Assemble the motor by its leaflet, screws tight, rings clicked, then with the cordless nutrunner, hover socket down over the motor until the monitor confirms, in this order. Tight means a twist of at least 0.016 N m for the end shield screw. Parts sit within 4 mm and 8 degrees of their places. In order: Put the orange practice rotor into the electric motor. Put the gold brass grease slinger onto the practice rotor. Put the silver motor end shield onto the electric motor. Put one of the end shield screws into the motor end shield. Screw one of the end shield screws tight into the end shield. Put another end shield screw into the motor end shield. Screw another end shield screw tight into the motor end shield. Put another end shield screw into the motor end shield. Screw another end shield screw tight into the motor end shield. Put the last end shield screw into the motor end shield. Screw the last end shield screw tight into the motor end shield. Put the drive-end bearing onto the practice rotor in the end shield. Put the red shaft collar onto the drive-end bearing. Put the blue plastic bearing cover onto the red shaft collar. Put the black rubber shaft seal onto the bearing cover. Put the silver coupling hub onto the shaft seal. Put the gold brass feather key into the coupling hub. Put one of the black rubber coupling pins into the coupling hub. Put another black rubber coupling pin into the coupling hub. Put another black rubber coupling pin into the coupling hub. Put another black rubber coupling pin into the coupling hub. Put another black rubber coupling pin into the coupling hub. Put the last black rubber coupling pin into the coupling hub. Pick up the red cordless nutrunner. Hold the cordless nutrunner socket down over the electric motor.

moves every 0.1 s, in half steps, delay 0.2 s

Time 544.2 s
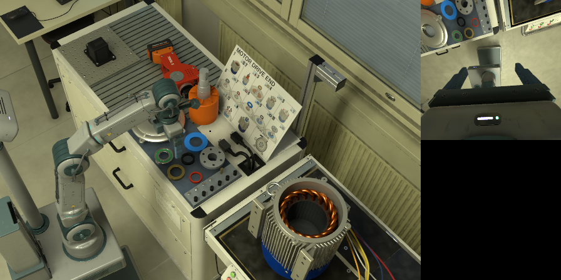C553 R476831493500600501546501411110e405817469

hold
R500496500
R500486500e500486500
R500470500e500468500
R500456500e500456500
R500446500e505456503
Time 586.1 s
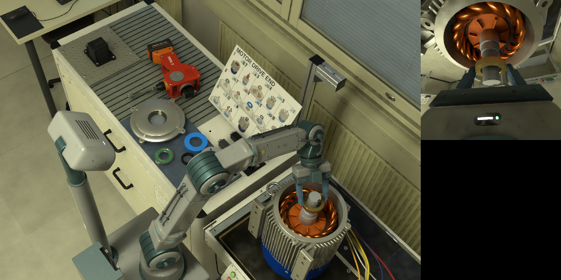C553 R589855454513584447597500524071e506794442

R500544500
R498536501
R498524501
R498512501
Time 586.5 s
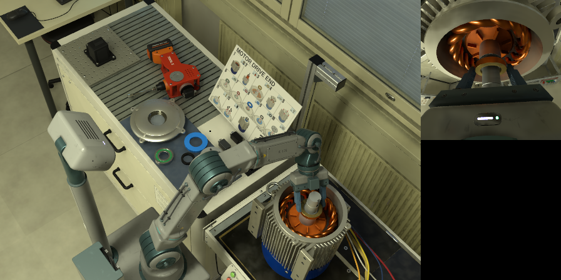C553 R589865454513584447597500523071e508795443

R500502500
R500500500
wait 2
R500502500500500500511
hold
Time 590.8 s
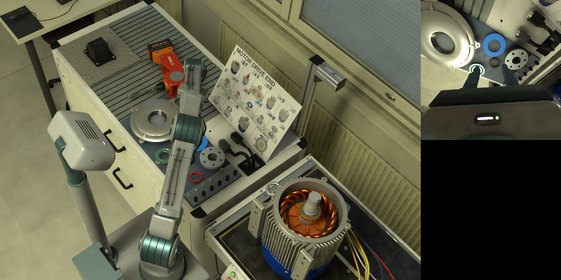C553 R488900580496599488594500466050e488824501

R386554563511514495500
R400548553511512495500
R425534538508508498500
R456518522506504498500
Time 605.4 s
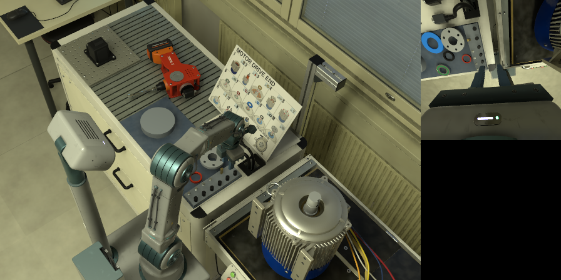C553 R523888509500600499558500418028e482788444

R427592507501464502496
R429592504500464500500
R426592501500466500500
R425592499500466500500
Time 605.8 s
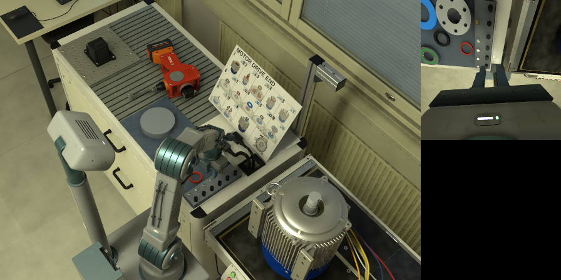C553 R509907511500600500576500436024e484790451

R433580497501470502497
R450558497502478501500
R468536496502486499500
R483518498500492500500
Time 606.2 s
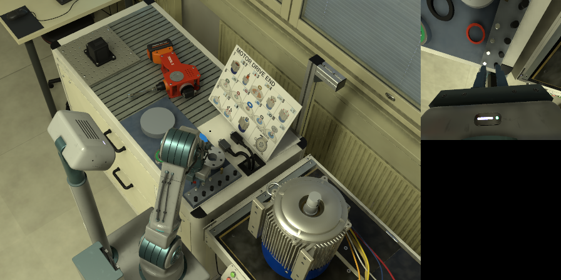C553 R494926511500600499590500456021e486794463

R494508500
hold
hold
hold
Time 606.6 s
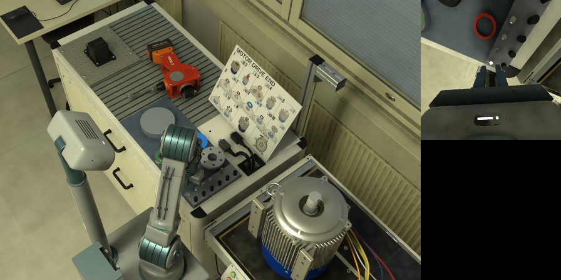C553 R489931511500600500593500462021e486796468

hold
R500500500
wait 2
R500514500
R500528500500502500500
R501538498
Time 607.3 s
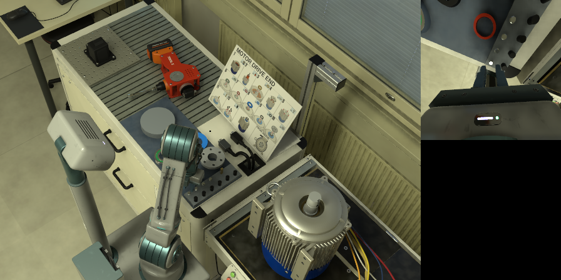C553 R489931511500600500592500462021e486796468

R502536499
R500528500
R500518500
R500508500
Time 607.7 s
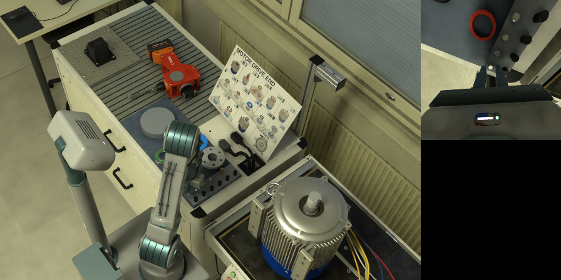C553 R490939511500600500592500461021e487800474

R499504498
hold
R500500500500500500479
hold
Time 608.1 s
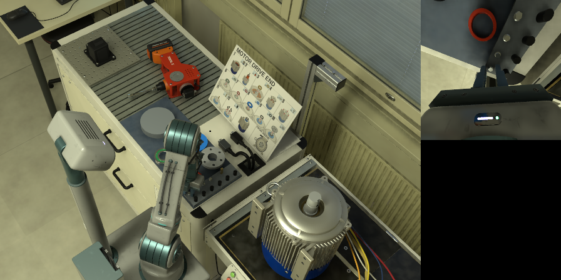C553 R489940511500600500592500461021e487801476

hold
hold
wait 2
R500484500
R502468499
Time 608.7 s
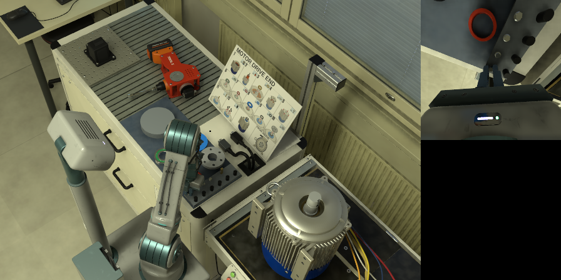C553 R489940511500600500592500461009e487801476

R513450501
R526440506
R548430510
R567424511
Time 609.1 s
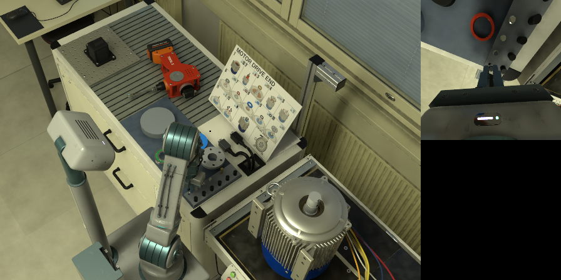C553 R491933511500600500592500461009e487798471

R577420511
R583420507
R581418501
R580416498
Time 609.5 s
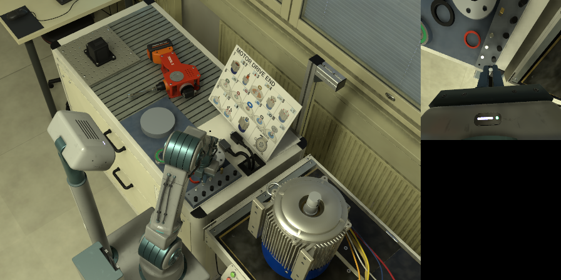C553 R505917513499600500592500461009e489793459

R578414492
R577414488499502498500
R575414480
R572414475
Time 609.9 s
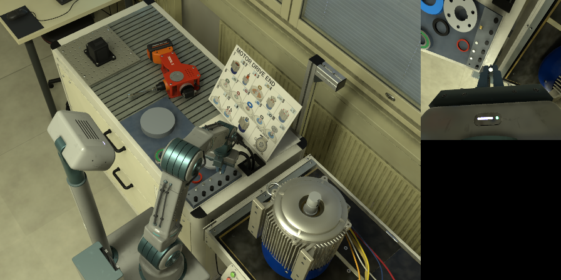C553 R521899512499600500592501461009e488790450

R568412468
R565412464
R564412458
R560414451
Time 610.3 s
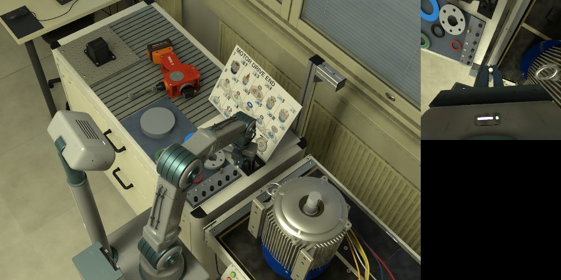C553 R536881507500600500592500461009e486788444

R558416444
R554420436
R553430426
R550440416
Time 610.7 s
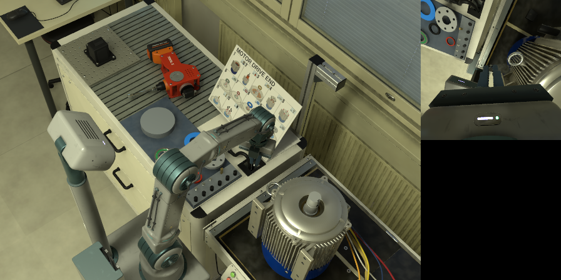C553 R548863496500600501592500461009e484787439

R547454405
R542470402
R531490422
R518502450
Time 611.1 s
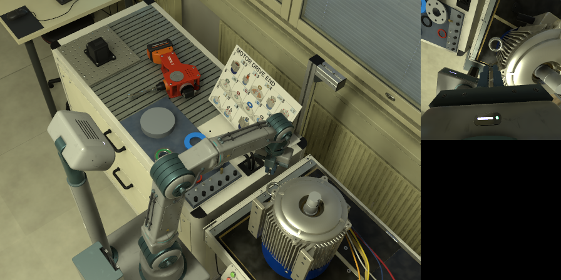C553 R558851478500600501592500461009e483787435

R507510478
R502510491
R501508498
hold
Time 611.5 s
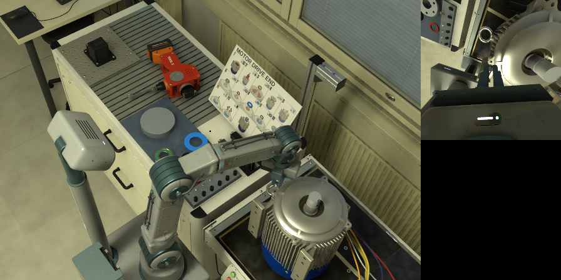C553 R561852469500600500592500461009e482786432

R500502500
hold
hold
hold
hold
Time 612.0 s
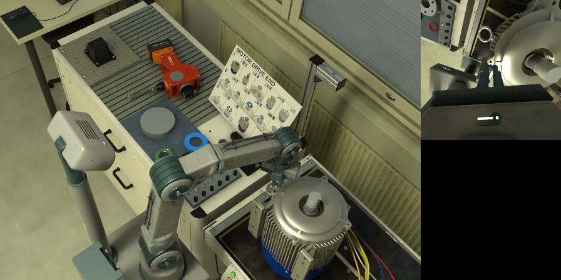C553 R561853469500600500592500461009e482786433

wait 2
R500510500
R500520500
R499526498
R499524498
R499518498
R499514498
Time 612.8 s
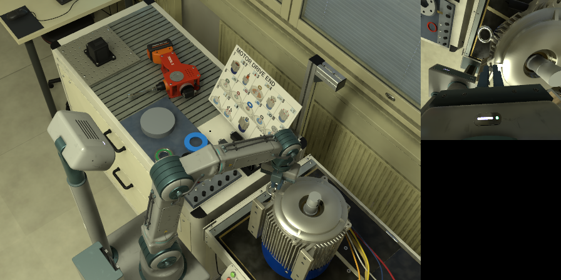C553 R561856469500600500592500461009e482786433

R500508500
R500504500
hold
hold
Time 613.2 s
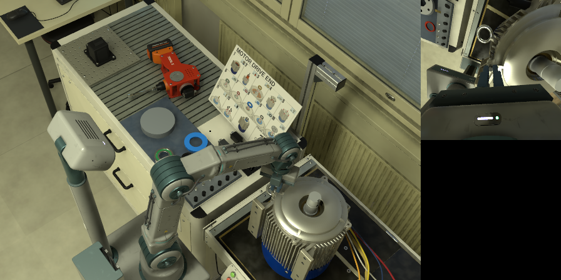C553 R561859468500600500592500461009e483786433

hold
R500504500
R500508500500506500500
R500508500500540500500
R500504500500580500500
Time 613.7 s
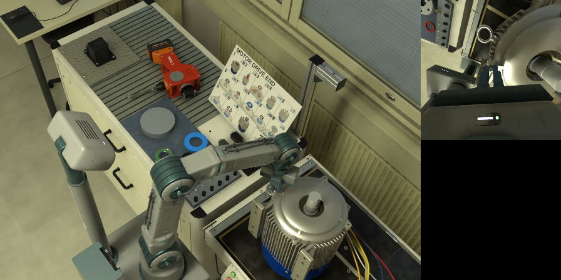C553 R561860468500600500592500461009e483786433

R499500498500600500500
R499500498500604500500
R499500498500604500500
R499500498500604500500
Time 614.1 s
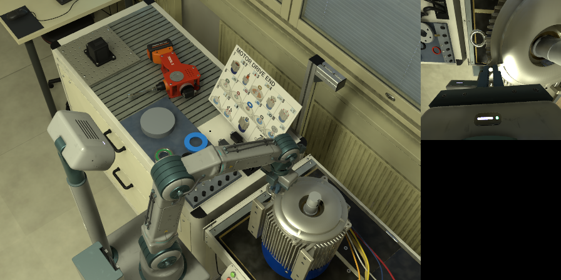C553 R561861469500600500565500424009e483786433

R499500498500604500500
R499500498500604500500
R501500498500604500500
R501500498500604500500
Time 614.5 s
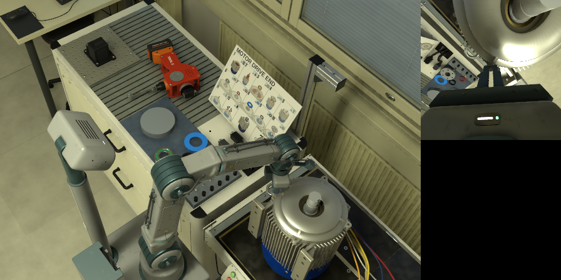C553 R561861469500600500496500400009e483786433

R501500498500604500500
R501500498499604498500
R499500498498604499500
R499500498500604500500
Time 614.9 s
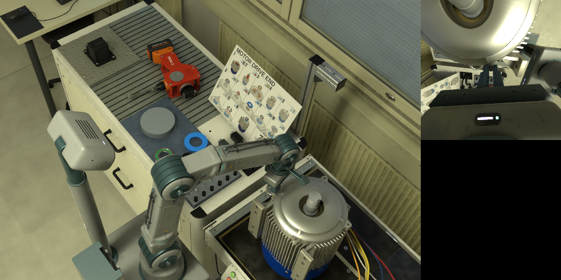C553 R561861469500600501429500430009e483786433

R499500498500604500500
R499500498500604500500
R499500498498604501500
R499500498500598500500
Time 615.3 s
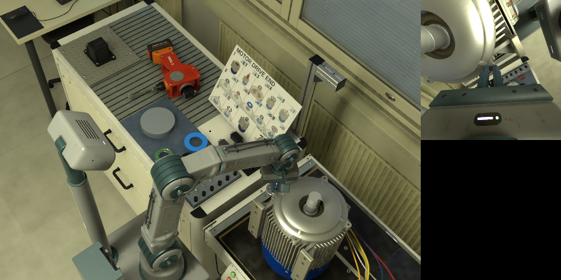C553 R561861469500600501400500497009e483786433

R499500496500562500500
R499500496500524500500
R499500498498504501500
hold
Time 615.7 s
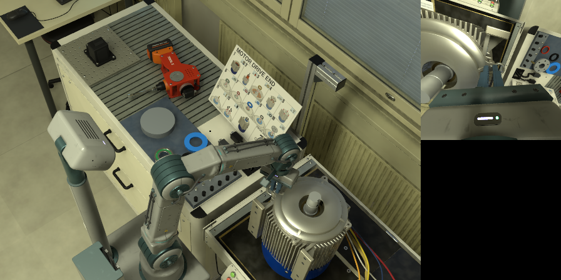C553 R561861469500600501418500557009e483786433

hold
R499500498500454500510
R499500498500406500507
R499500498500384500500
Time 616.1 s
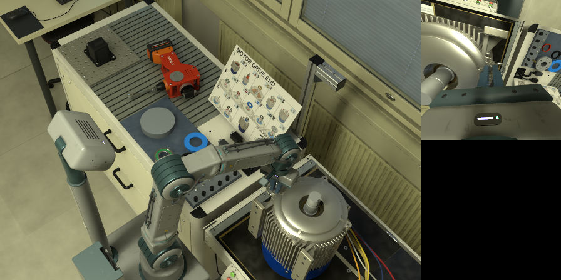C553 R561861469500600500419500558009e483786434

R500498500500384500500
R500500500498384501500
R500500500498384501500
R500500500500382500500
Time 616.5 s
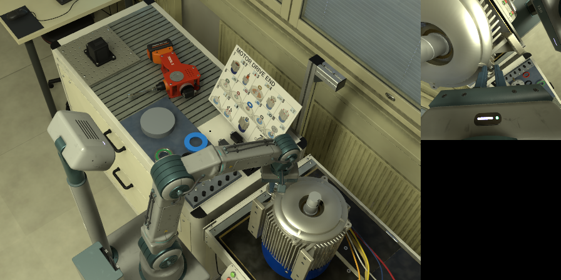C553 R561861468500600501401500489016e483786433

R500500500501382502500
R500500500501384502500
R500500500500384500500
R500500500500384500500
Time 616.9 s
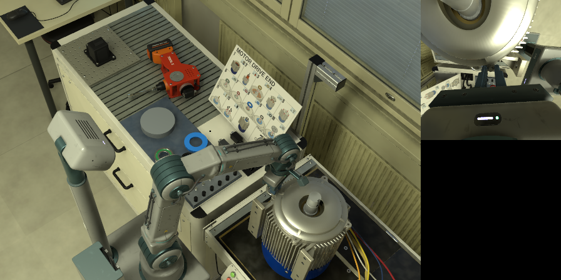C553 R561861468500600500442500419016e483786433

R499498498500384500500
R500500500498384501500
R500500500498382501500
R500500500500382500500
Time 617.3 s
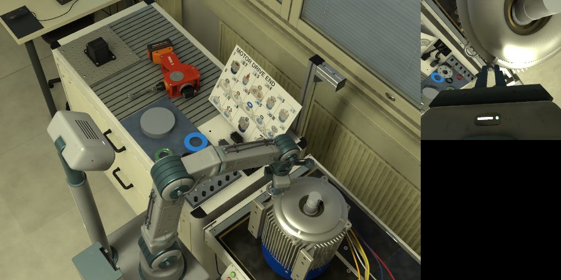C553 R561861468500600500521500402016e483786433

R500500500500384500500
R500500500500384500500
R500500500500384500500
R500500500500384500500
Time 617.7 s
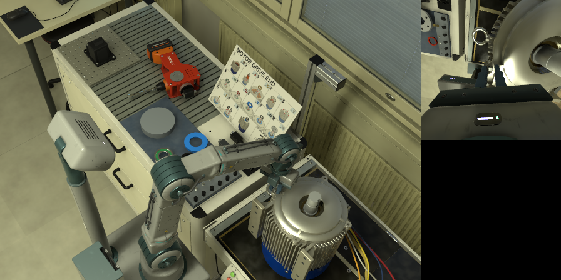C553 R561861468500600500587500450016e483786433

R500500500498384501500
R500500500498382501500
R500500500500382500500
R500500500500384500500
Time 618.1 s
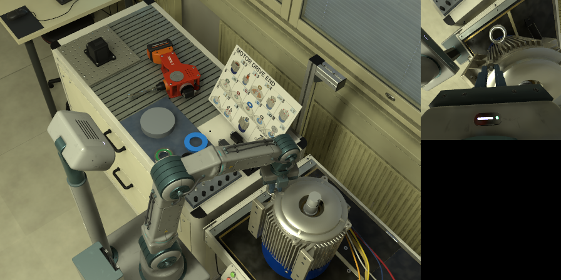C553 R561861468500600500595500531016e483786433

R500498500500400500484
R500500500500476500500
R499500498500560500500
R499500498500606500500
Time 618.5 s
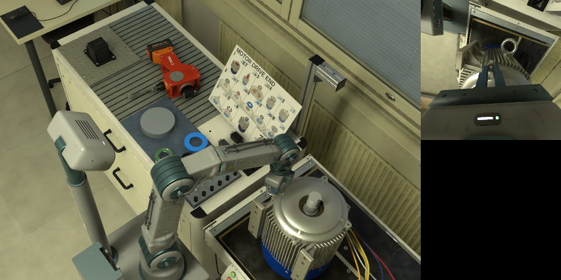C553 R561861469500600500544500590010e483786433

R499500498500618500500
R499500498500618500500
R499500498500618500500
R499500498500618500500
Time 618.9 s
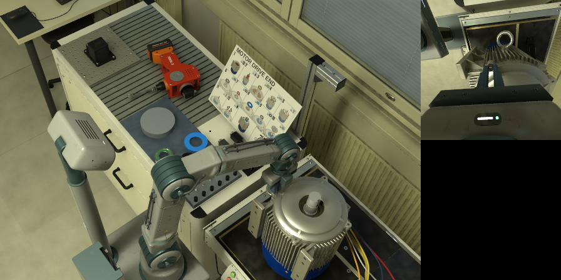C553 R561861469500600500586500551010e483786433

R499500498500616500500
R499500498500616500500
R499500498500618500500
R499500498499618498500
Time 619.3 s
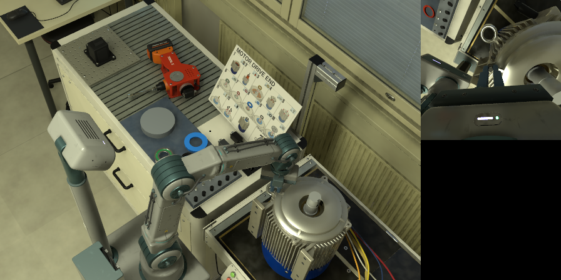C553 R561861469500600500595500470010e483786433

R499500498499616498500
R499500498500616500500
R499500498500616500500
R499500498500618500500
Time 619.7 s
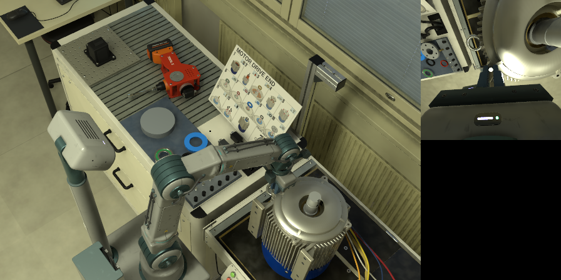C553 R561861469500600500541500409010e483786433

R499500498500618500500
R499500498500616500500
R499500498500616500500
R499500498499616498500
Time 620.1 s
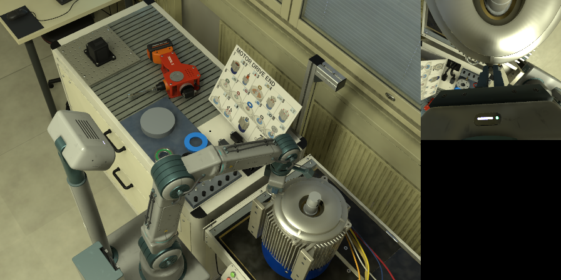C553 R561861469500600501460500409010e483786433

R499500498498618501500
R499500498500618500500
R499500498500616500500
R499500498499616498500
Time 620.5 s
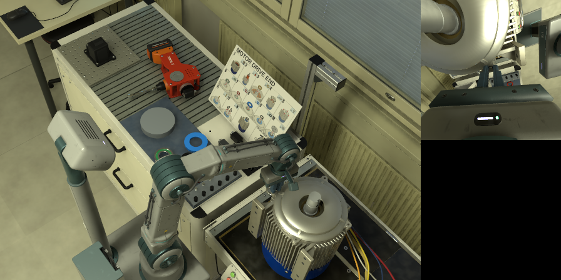C553 R561861469500600500405500468010e483786434

R499500498498610501500
R499500498500570500500
R499500498500528500500
hold
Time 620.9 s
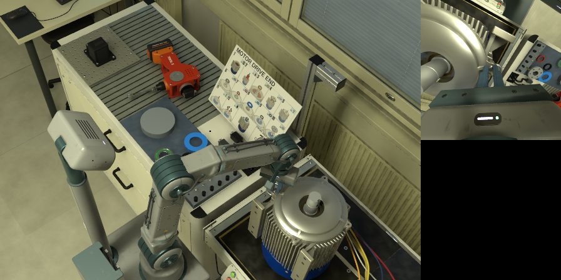C553 R561861469500600500412500548010e483786434

hold
R499500498498452501510
R499500498498406501506
R499500498500384500500
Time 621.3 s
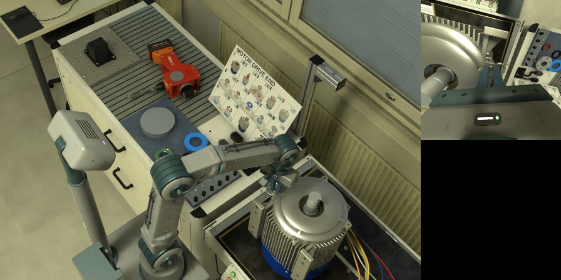C553 R561861469500600501419500559010e483786434

R500500500501382502500
R500500500501382502500
R501500502500384500500
R500500500500384500500
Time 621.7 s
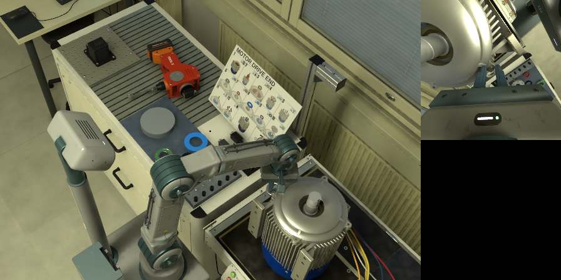C553 R561861468500600500401500489020e483786433

R500500500498384501500
R500500500498384501500
R500500500500384500500
R500498500501382502500
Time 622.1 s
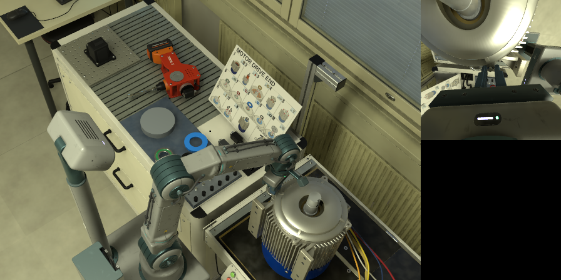C553 R561861468500600500442500419016e483786433

R500498500501382502500
R500500500500384500500
R500502500500384500500
R499500498500384500500
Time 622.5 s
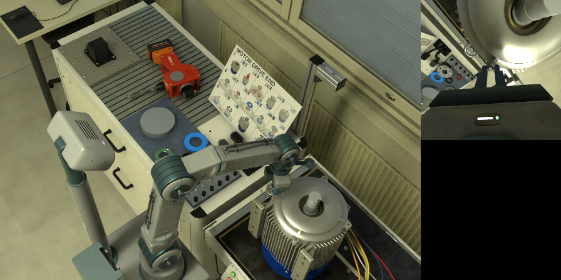C553 R561861468500600500522500402016e483786433

R502500499500384500500
R500500500500384500500
R498500501498382501500
R500500500498382501500
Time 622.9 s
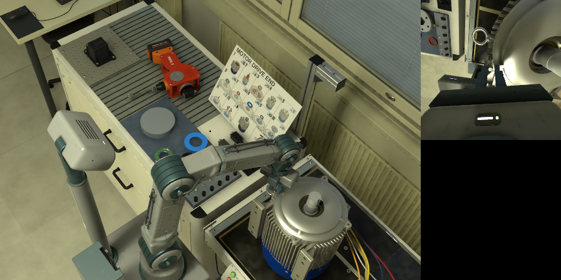C553 R561861468500600500587500450016e483786433

R502500499500384500500
R500500500500384500500
R500500500500384500500
R500500500500384500500
